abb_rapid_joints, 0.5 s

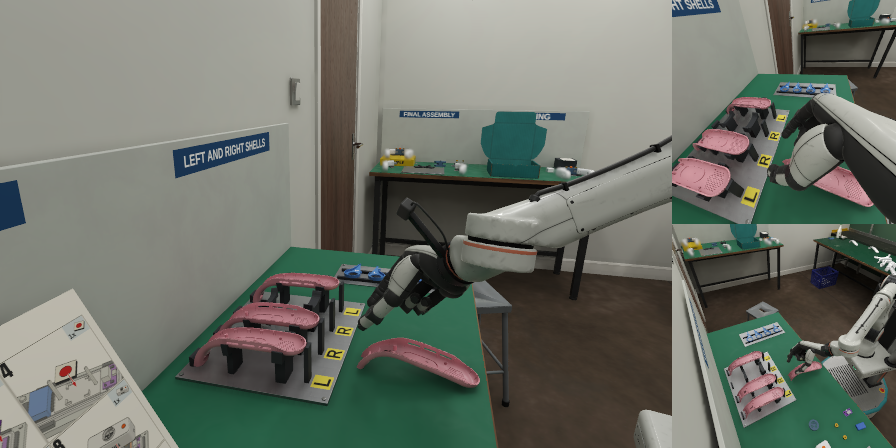R joints -31 5 108 -77 70 132, 659 145 117, 63 14 -77, 19 -98 -2, 38, tips 21 26 177, 21 108 178, 9 62 105, -14 57 94, -30 55 85. Torso joints 291. Base. Camera 425 784 476, 41 -86 -29, -90 -43 1
MoveAbsJ [-30.8,4.7,108.1,-76.6,70.3,131.9], vmax, fine, tool0;
g_MoveTo 37.9;
Set_thumb [21.1,25.6,176.5];
Set_index [21.5,107.5,178.3];
Set_middle [9.2,62.0,104.8];
Set_ring [-13.8,57.0,94.1];
Set_little [-30.0,55.4,84.6];
Set_torso [291.2];
Set_base [0.0,0.0,0.0];

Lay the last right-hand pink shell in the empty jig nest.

MoveAbsJ [-36.4,-7.9,127.8,-82.0,69.3,147.4], vmax, fine, tool0;
g_MoveTo 37.7;
Set_thumb [21.0,25.7,176.6];
Set_middle [9.2,62.1,105.0];
Set_ring [-13.9,57.1,93.4];
Set_little [-29.9,55.7,84.0];
Set_base [0.0,-0.1,0.0];
